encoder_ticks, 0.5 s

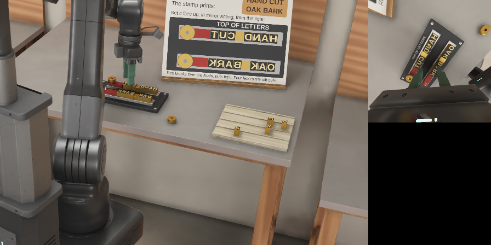R joints -26 31 84 0 66 68, 524 159 925, 0 0 -100, -66 -75 0, 36. Torso joints 368. Camera -920 -749 1800, 77 38 -52, 48 -88 7
1747,2399,2998,2052,2794,2816,36,368

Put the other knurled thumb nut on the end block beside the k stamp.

1807,2364,3054,2047,2774,2245,36,368
